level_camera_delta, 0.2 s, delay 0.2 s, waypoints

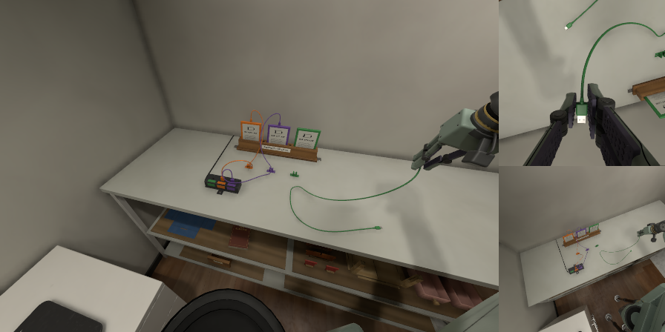R 459 277 334, 10 93 36, -85 -11 52, 15. Base. Head -20 41. Camera 543, 0 66 75, 100 0 0

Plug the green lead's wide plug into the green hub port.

R400420540512436465485 B500500501 E500500
